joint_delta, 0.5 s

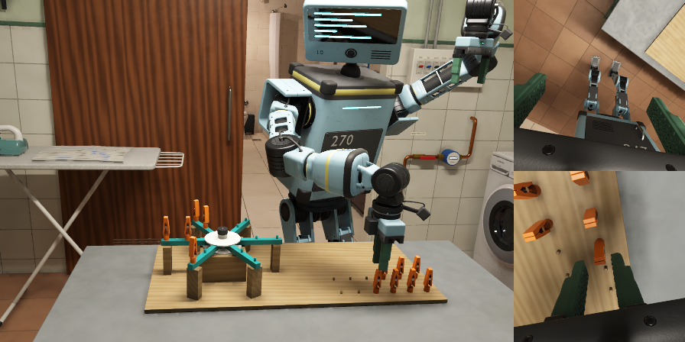R joints 86 35 -70 63 -107 92 -43, 592 -313 956, 0 0 -100, 93 -36 0, 27. L joints 143 28 -85 82 124 -116 63, 404 154 1373, 0 0 -100, 0 -100 0, 110. Torso joints 494. Base. Camera 1293 -1052 1445, -84 47 -27, 47 88 4

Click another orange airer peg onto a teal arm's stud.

R484497496491494479496500 B500500500
